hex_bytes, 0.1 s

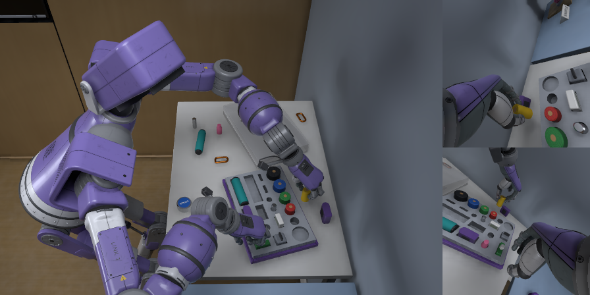R 73 1015 555, 1 100 -1, 99 -1 16, 31, tips 15 24 124, 24 70 125, 6 70 126, -10 40 66. L 258 1022 724, 17 97 19, -75 0 66, 19, tips 16 -29 125, 23 -63 125, 6 -62 126, -10 -42 57. Base. Camera 1141, 0 75 66, 100 0 0

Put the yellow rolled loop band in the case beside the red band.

72F7D97EE80C805830ACA8008008008008008008008008008008008008E97EB7EB7D37FF754F58800800800800800800800800800800800800800800800
